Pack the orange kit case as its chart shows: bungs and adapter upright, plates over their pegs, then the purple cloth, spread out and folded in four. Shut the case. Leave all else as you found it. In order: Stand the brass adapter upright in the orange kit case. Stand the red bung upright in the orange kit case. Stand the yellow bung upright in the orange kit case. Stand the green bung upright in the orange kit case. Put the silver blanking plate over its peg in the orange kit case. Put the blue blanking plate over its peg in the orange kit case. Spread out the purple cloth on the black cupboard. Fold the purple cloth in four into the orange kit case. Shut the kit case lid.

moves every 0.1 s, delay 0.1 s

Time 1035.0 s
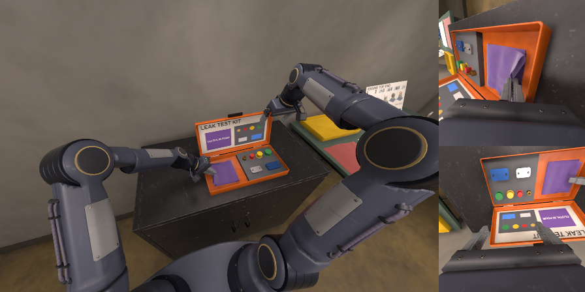C545 R558595382490594533404500471103e568538284 L494657358564575520429567478003e428560296

hold
L500499499500500500512
hold
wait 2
L498498499
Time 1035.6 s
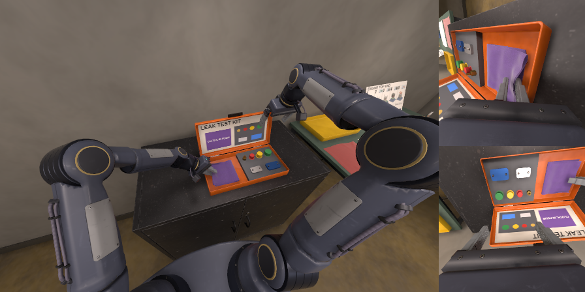C545 R558595382490594533404500471103e568539284 L494657358563575520429566478015e428560296

L493493497
L486485495
L481477493
L478472491500500501515
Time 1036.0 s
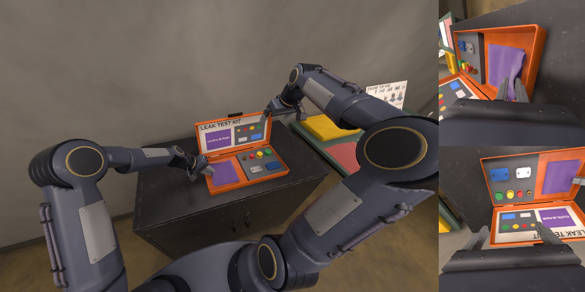C545 R558595382490594533404500471103e568539284 L490653357563575520429566478015e426559294

L471471485498500506500
L464472479496500510530
L458471474496500513500
L455472472495500514540
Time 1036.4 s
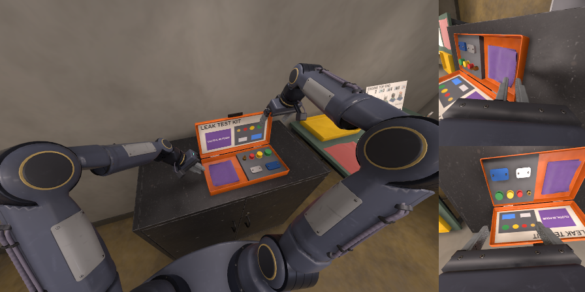C545 R558595382490594533404500471103e568538284 L478642351556581517423559476018e425549282

L454472472495501515534
L454472473495501515534
L455473473495500515500
L458474474496500514511
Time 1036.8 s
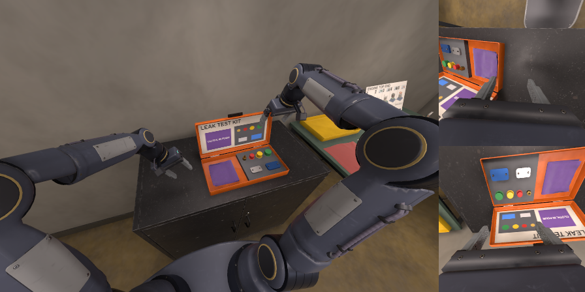C545 R558595382490594533404500471103e568539284 L459630340538592512412540473074e426540266

L466479480496500511500
L476485486497500507500
L487493492498500504500
hold
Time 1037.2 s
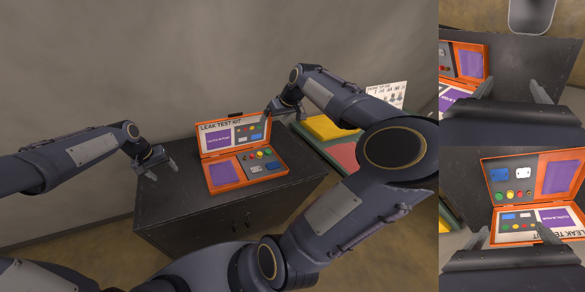C545 R557595382490594533404500471103e568539284 L447622333526596508408527471080e425537256

hold
hold
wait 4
R491498505
R480497512 L500499499
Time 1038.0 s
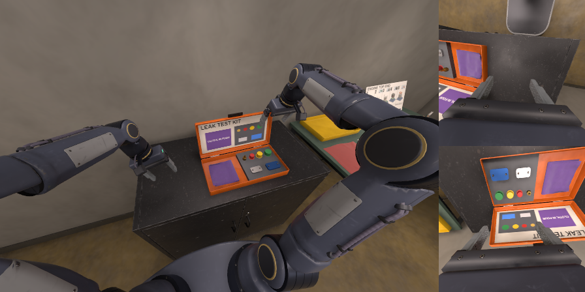C545 R558595382490594533404500471103e568539284 L446622332525597507408526471080e425537255

R467497520
R460495525500500500500
R455495528
R455495528500500500500
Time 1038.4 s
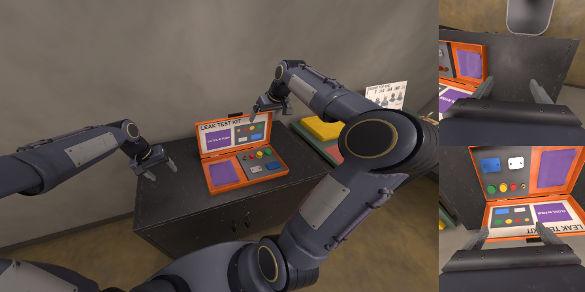C545 R546594389490594533404500471103e565540293 L446622333525597507408526471080e425537255

R455495529
R456495528
R465502523
R476509518
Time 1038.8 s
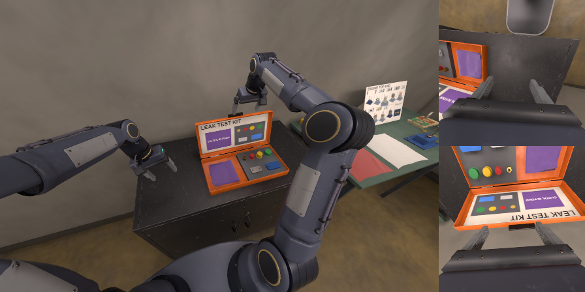C545 R528592402490594532404500471103e555545308 L446622332525597507408526471080e425537255

R487518513
R494522509500500500496
R498521506
R499516505
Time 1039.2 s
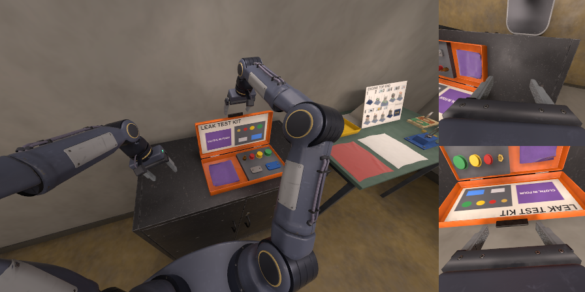C545 R521598408490594532404500471103e551549315 L446622332525597507408526471080e425537255

R500508502501500500496
hold
hold
hold
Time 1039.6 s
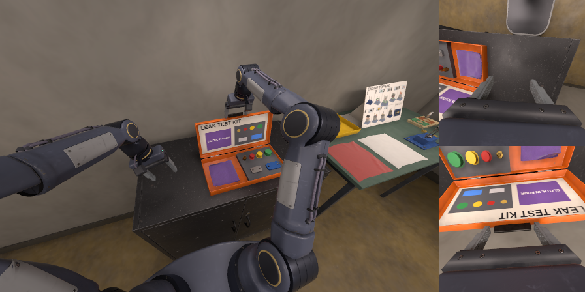C545 R520603409490594532404500471095e551550316 L446622332525597507408526471080e425537255

hold
hold
R500499499500500500480
hold
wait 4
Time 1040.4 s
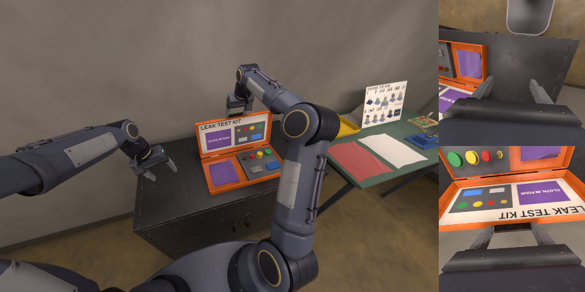C545 R520603409490594532404500471079e551550316 L446622332525597507408526471080e425537255

R502498494
R505495484
R509493469
R514493454
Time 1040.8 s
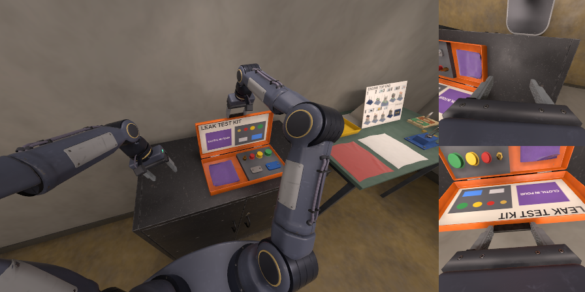C545 R521602407490594533404500470080e552548313 L446622332525597507408526471080e425537255

R517498442
R520505434499500500500
R521515431499500500506
R520524434
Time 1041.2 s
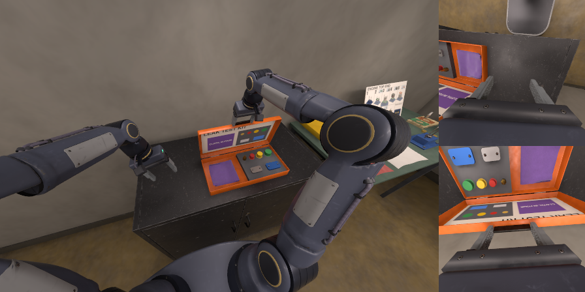C545 R527601386490594533404500471080e562539293 L446622332525597507408526471080e425537255

R518533438
R517542442
R515548449
R512551457
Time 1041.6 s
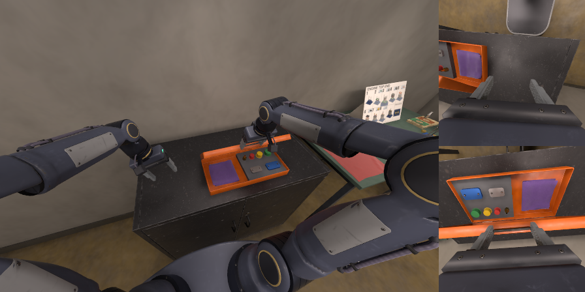C545 R535614361490594533404500471080e570537272 L446622333525597507408526471080e425537256

R510551466
R507548475
R505541482
R503531488
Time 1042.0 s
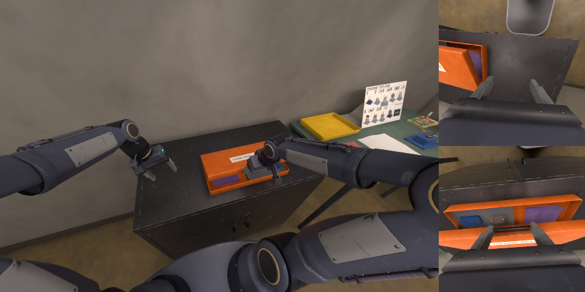C545 R539635346490594534404500471080e572537267 L446622333525597507408526471080e425537256

R501522492
R501515494
R500509496
R500506497
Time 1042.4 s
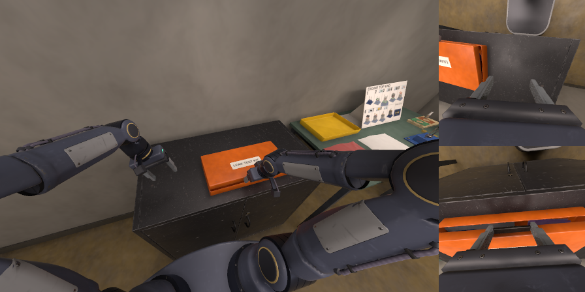C545 R540645343490594534404500471080e570537272 L446622333525597507408526471080e425537255

R500504497
R500503498
R500502498
R500502498
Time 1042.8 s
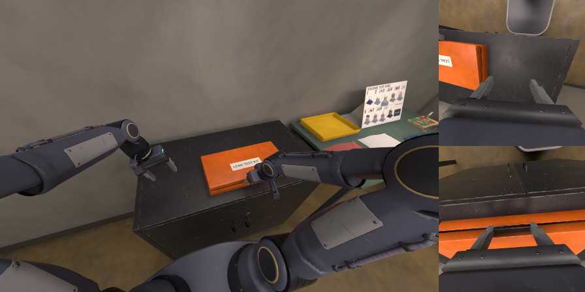C545 R540649343490594533404500471080e570537274 L446622332525597507408526471080e425537255

R500502498
R500502498
R500501498
R500502498
